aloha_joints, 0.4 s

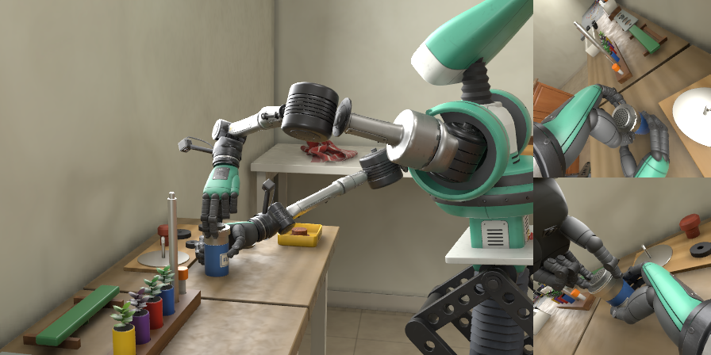R joints 74 -2 -95 57 -152 -6 -56, 537 298 908, -24 94 -25, 97 25 0, 47, tips 15 16 124, 21 78 125, 4 79 125, -13 79 122, -28 75 109. L joints 119 36 -122 81 91 -105 145, 538 301 965, -1 -1 -100, 30 -95 1, 55, tips 15 -11 124, 24 -80 125, 7 -82 125, -10 -43 56, -22 -41 51. Torso joints 239. Base. Camera -210 1548 1364, 44 -88 -19, -89 -45 0
[2.085, 0.627, -2.136, 1.417, 1.587, -1.837, 2.527, 0.57, 0.015, -0.011, 0.124, 0.024, -0.080, 0.125, 0.007, -0.082, 0.125, -0.010, -0.043, 0.056, -0.022, -0.041, 0.051, 1.292, -0.042, -1.652, 0.988, -2.659, -0.098, -0.975, 0.49, 0.015, 0.016, 0.124, 0.021, 0.078, 0.125, 0.004, 0.079, 0.125, -0.013, 0.079, 0.122, -0.028, 0.075, 0.109, 0.239, 0.000, 0.000, 0.000]

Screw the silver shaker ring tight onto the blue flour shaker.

[2.207, 0.904, -2.178, 1.844, 1.201, -1.492, 1.911, 0.42, 0.015, -0.024, 0.123, 0.023, -0.075, 0.125, 0.007, -0.076, 0.125, -0.010, -0.043, 0.056, -0.021, -0.041, 0.052, 1.294, -0.043, -1.657, 0.984, -2.657, -0.098, -0.970, 0.33, 0.015, 0.045, 0.117, 0.021, 0.062, 0.123, 0.004, 0.071, 0.123, -0.012, 0.074, 0.121, -0.028, 0.075, 0.109, 0.239, 0.000, 0.000, 0.000]
